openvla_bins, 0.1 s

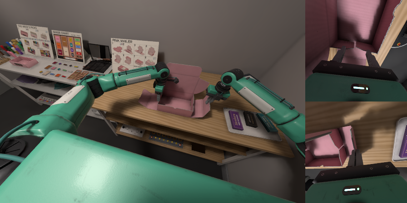R 355 5 676, -13 59 80, 96 29 -5, 2. L 51 -41 740, 0 62 78, -28 75 -60, 66. Base. Camera 638, 0 -62 -78

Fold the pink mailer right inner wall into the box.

118 121 123 128 128 128 0 128 128 128 128 128 128 152 128 128 128
